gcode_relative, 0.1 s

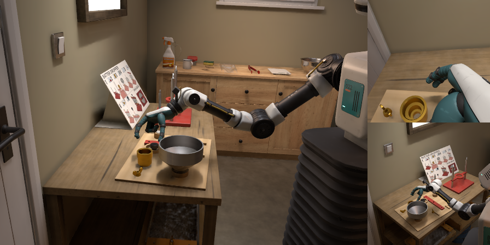R 714 -279 109, 34 57 -75, 86 -50 1, 80, tips 15 -1 124, 24 94 126, 6 94 125, -10 40 66, -21 39 60. Base. Camera 838 821 595, -21 -91 -36, -98 21 5

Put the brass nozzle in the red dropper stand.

G91 G1 X2.6 Y4.3 Z-7.8 A-0.1 B0.2 C0.2 S79.6
